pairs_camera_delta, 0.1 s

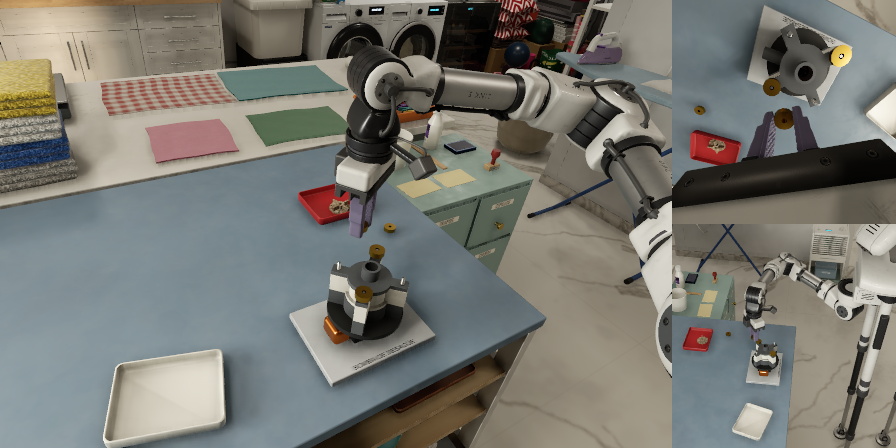R 38 -1 670, -6 80 60, -45 51 -73, 23. Base. Camera 582, 7 -80 -60

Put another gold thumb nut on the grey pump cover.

position x=-25 y=+18 z=-26 rotation rx=+1.1 ry=-18.2 rz=-13.1 grip=-23 | base forward=+0 left=+0 turn_left=+0.0
